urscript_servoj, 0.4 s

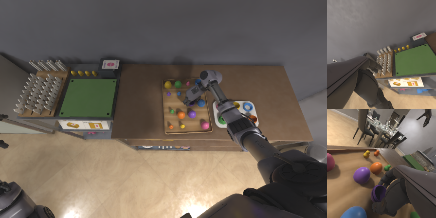R joints 19 25 69 61 -92 -94, 456 -376 35, 0 0 -100, 9 100 0, 44, tips 15 17 125, 23 76 125, 5 76 125, -11 40 66, -27 38 59. L joints 37 28 99 28 -97 4, 594 426 366, 0 0 -100, -100 0 0, 96, tips 15 12 123, 26 -105 124, 5 -106 125, -16 -106 122, -40 -102 103. Torso joints 662. Camera 210 -28 851, 33 -19 -92, -49 -87 0
servoj([0.3247, 0.4445, 1.1979, 1.0632, -1.6035, -1.6359]) # right
rq_move(138) # right
set_thumb([0.015, 0.017, 0.125]) # right
set_index([0.023, 0.076, 0.125]) # right
set_middle([0.005, 0.076, 0.125]) # right
set_ring([-0.011, 0.040, 0.066]) # right
set_little([-0.027, 0.038, 0.059]) # right
servoj([0.6448, 0.4927, 1.7197, 0.4974, -1.7009, 0.0709]) # left
rq_move(0) # left
set_thumb([0.015, 0.012, 0.123]) # left
set_index([0.026, -0.105, 0.124]) # left
set_middle([0.005, -0.106, 0.125]) # left
set_ring([-0.016, -0.106, 0.122]) # left
set_little([-0.040, -0.102, 0.103]) # left
set_torso([0.662])

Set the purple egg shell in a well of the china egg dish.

servoj([0.2780, 0.5066, 1.3547, 1.1344, -1.6540, -1.5319]) # right
rq_move(183) # right
set_thumb([0.015, 0.029, 0.123]) # right
set_index([0.022, 0.069, 0.125]) # right
set_middle([0.005, 0.069, 0.124]) # right
set_ring([-0.011, 0.040, 0.061]) # right
set_little([-0.027, 0.038, 0.055]) # right
servoj([0.6435, 0.4923, 1.7211, 0.4973, -1.7011, 0.0718]) # left
